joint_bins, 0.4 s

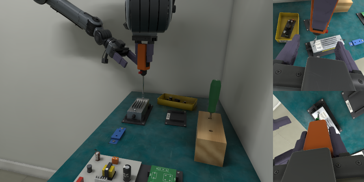R joints 1 0 -58 103 3 -104 36, 257 85 223, 0 0 -100, 34 -94 0, 46. L joints -33 50 -20 113 -30 7 8, 229 146 200, 29 -81 -50, -94 -34 0, 80. Torso joints 672. Base. Camera -185 -580 326, 50 81 -30, 86 -52 2

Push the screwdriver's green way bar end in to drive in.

127 130 129 125 128 133 127 98 128 128 128 128 128 128 128 216 128 128 128 128
